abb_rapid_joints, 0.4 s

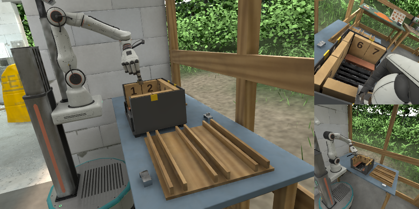R joints -10 -9 126 -63 87 101, 459 -68 248, 15 1 -99, -16 -99 -3, 0, tips 21 57 176, 24 75 178, 9 64 89, -15 61 79, -31 60 72. Torso joints 470. Base. Camera 270 -1323 475, 21 92 -32, 96 -26 -11
MoveAbsJ [-10.1,-9.2,125.8,-62.7,86.9,101.2], vmax, fine, tool0;
g_MoveTo 0.0;
Set_thumb [21.4,57.2,175.6];
Set_index [24.1,75.3,177.6];
Set_middle [9.2,63.9,88.8];
Set_ring [-14.7,60.8,79.2];
Set_little [-31.4,59.7,72.1];
Set_torso [470.4];
Set_base [0.0,0.0,0.0];

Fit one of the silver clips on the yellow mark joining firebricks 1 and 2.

MoveAbsJ [-11.9,-7.7,126.9,-65.2,87.0,104.8], vmax, fine, tool0;
Set_thumb [28.0,89.2,161.6];
Set_index [29.3,44.0,162.5];
Set_middle [9.2,63.9,88.6];
Set_ring [-14.7,60.8,79.1];
Set_little [-30.7,59.6,72.1];
Set_base [0.0,0.1,0.0];
